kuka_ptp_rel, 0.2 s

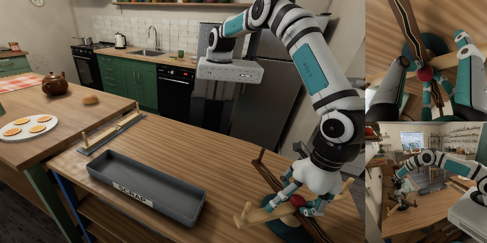R joints -20 64 62 0 53 -21, 703 237 84, 0 0 -100, 76 66 0, 27, tips 0 -22 145, 89 -29 145, 12 16 145, -12 19 145, -94 -30 143. Torso joints 822. Camera 1040 -64 510, -85 -10 -52, -14 99 4

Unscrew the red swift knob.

PTP_REL {A1 -0.03, A2 0.26, A3 -0.48, A4 -0.09, A5 0.39, A6 -22.80}
GRIP(11.9)
SET_ring({ring_x -1.5, ring_y -0.5, ring_z -0.1})
